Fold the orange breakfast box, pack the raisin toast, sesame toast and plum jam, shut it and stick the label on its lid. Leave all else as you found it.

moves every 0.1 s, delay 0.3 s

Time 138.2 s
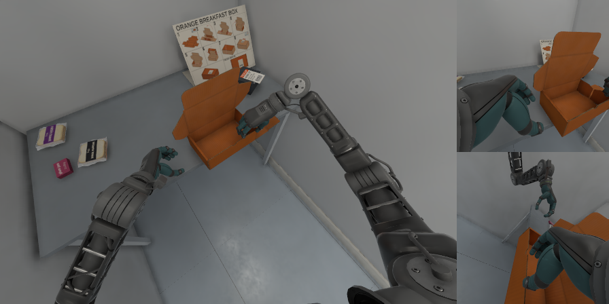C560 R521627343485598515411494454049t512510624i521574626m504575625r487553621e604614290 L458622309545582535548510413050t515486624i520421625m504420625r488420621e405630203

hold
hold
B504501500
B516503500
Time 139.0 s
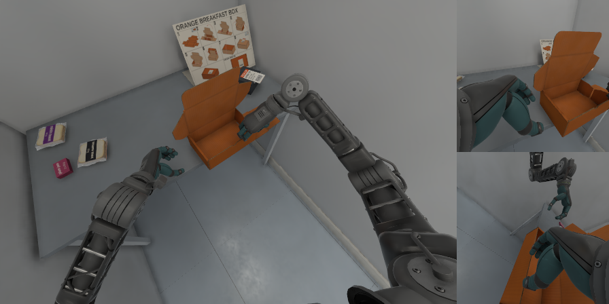C561 R521627341488597521414501449049t512510624i521574626m504575625r487553621e603613292 L458622308546582535549510413050t515486624i520421625m504420625r488420621e404630205

B529505500
hold
hold
hold
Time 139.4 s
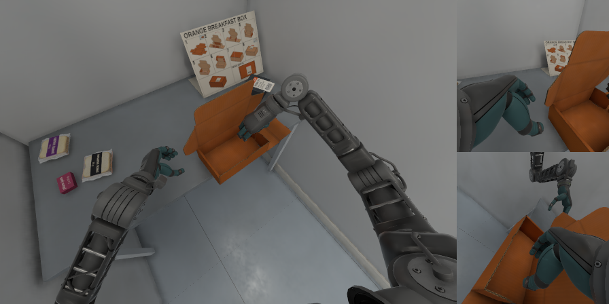C560 R521627342488597521414501448049t512510624i521574626m504575625r487553621e604614290 L458622309545582535548511413050t515486624i520421625m504420625r488420621e405630203

hold
hold
hold
hold
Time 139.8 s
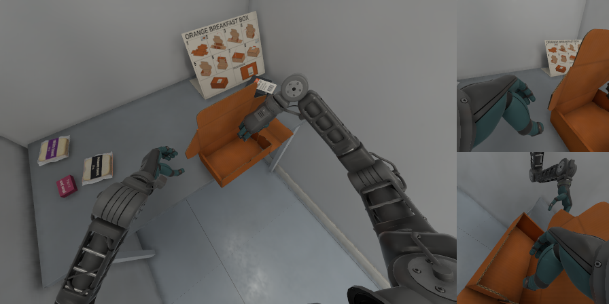C560 R521627341488597521414501448049t512510624i521574626m504575625r487553621e604613290 L458622309546582535548510413050t515486624i520421625m504420625r488420621e405630203

hold
hold
hold
R497523500t503507500i500502500m500502500r500524501
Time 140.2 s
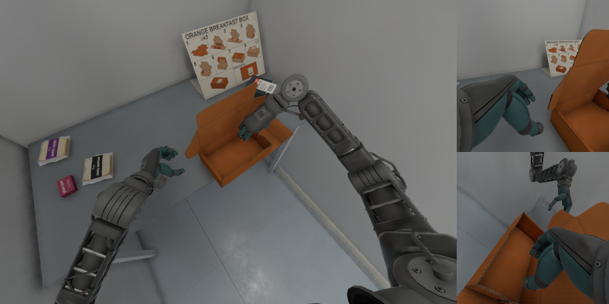C560 R521627341488597521414501448049t512510624i521574626m504575625r487553621e604613290 L458622309545582535548510413050t515486624i520421625m504420625r488420621e405630203

R493546499
R491561500i500502500
R492556502 L502500500
R495543503 L513499506
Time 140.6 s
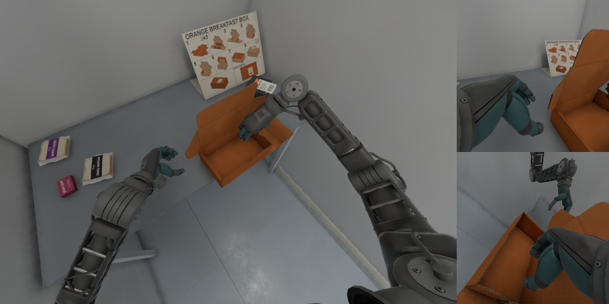C560 R520633342488597521414501448047t513513624i521575626m504576626r487565622e604616288 L458622309545582535548510413050t515486624i520421625m504420625r488420621e405630203

R499528502 L525499511501501501500
R500518501 L532502507506502507500
R501514500 L532508498512504514500
R501513499500501499500 L530513489517505519500
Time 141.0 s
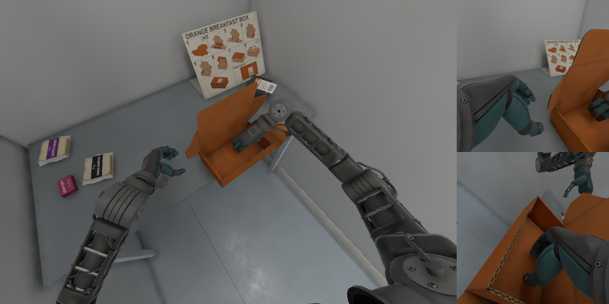C560 R517653342488597521414500448044t514517624i521576626m504576626r487577622e602621284 L461622310545582535548510413050t515486624i520421625m504420625r488420621e408631206

L528514487520505522500
R501512500 L529512494522503521500i501500500e510511488
Rt501501500 L529509505523500519500e517512496
Ri501502501 L527504516521496518500
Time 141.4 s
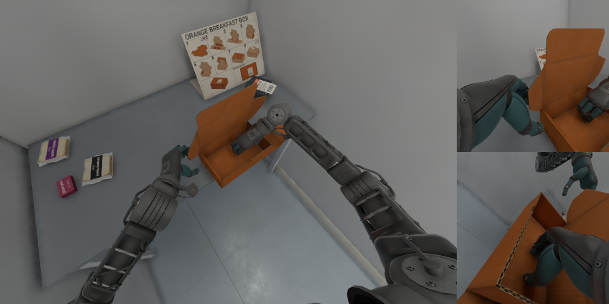C560 R517655342486597520414499448044t514516624i521575625m504576626r487577622e602622284 L472625310531582548539535415050t515486624i520421625m504420625r488420621e412635203

Rt501502500 L525501524519492517500
L520498528515490514500
Ri500502502 L514498529512489512500i502500500
Ri500502502 L507498527508490510500
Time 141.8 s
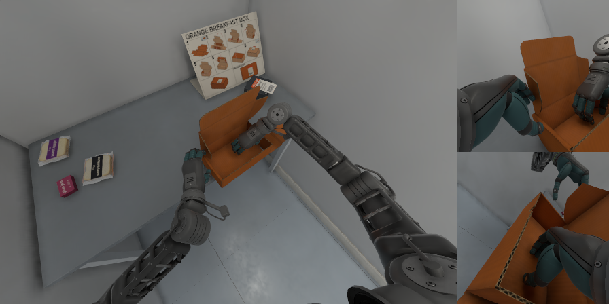C560 R517654342486597520414499448044t515516624i521575625m504576626r487577622e602622284 L482627313508570571527567431050t515486624i520421625m504420625r488420621e422640205

Rt501501501 L502499525506491508500i501498501
L498499522503494506500e511495519
Rt500499500 L496500519502496504500e506494516
L494500516501498502500i500498500
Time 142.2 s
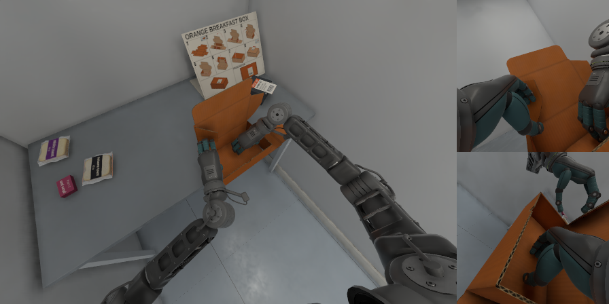C560 R517654342486597520414498448043t515518624i521576625m504576626r487577622e602622284 L487626325487558580524581446049t515486624i522423625m504420625r488420621e433641214

L494500513i500498500
Ri500503501 L495500509
Li499500499
hold
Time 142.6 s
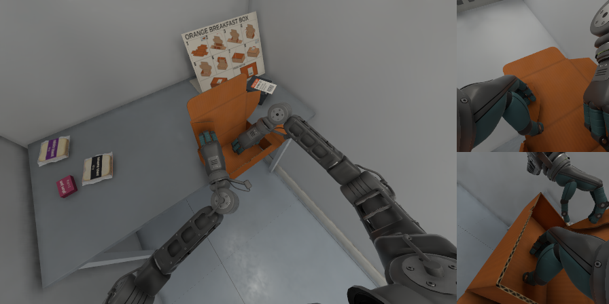C560 R517654342486597520414498448043t515517624i521576626m504576626r487577622e602622284 L485626332480555581523583450049t515486624i522420626m504421625r488421621e435639219

Lm501499501
Lr500498501
Ri501504501
Lm500498500
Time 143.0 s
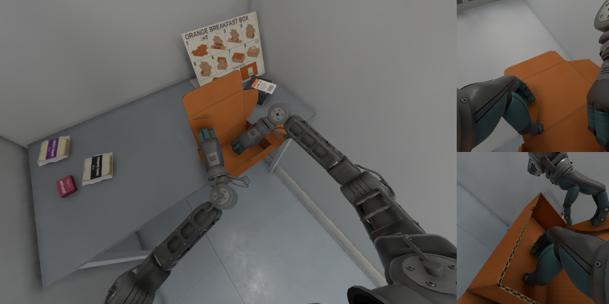C560 R517654342486597520414498448044t515517624i521576626m504576626r487577622e602622284 L485626334480555581523583450050t515486624i521420625m504421625r488421621e435638219

Ri501504500 L499500499
L501500492499501499500
L503500484498502498500
L504501477496503496500
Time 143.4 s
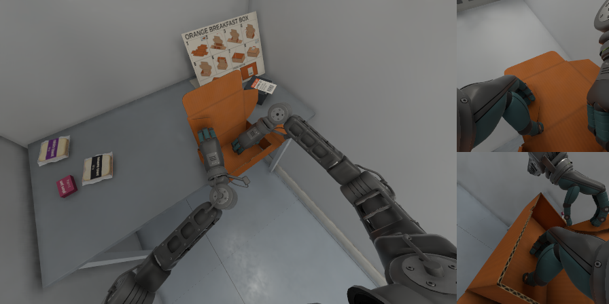C560 R517654343486597520414498448044t515517624i521576625m504576626r487577622e602622284 L485626334480555581523583450050t515486624i521420625m504421625r488421622e435639219

L504501474496503495500r500501500
L500500474495505494500i500500501m500501500e487504484
Ri500503502 L495500475494507494500e479501483
Ri500502502 L489500477494509493500i500501501
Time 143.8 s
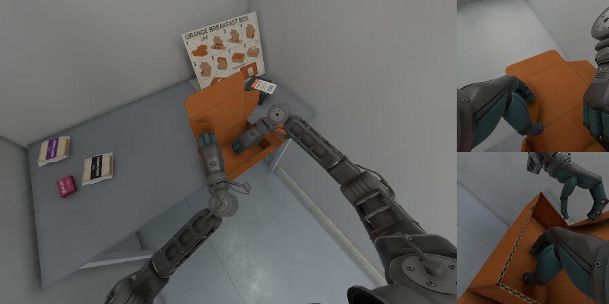C560 R517654343487597520414499449044t515517624i521577625m504576626r487577622e602622284 L486626326485559580525580446050t515486624i521420625m504420625r488419622e434641214

L487500478493509492500
L485499481492508493500
L482498485492507494500
L481497488492507494500i500500499
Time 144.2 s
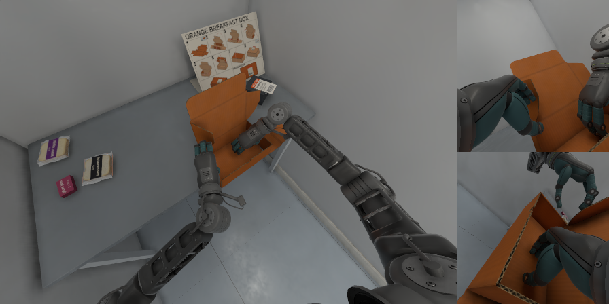C560 R517654343486597520414498448044t515517624i521576625m504576626r487577622e602622284 L484626317500566575526573437050t515486624i521421626m504421625r488420622e425641206

L481497489492506495500
L487498493494503497500
Li500499500
Ri500504501 L499500499
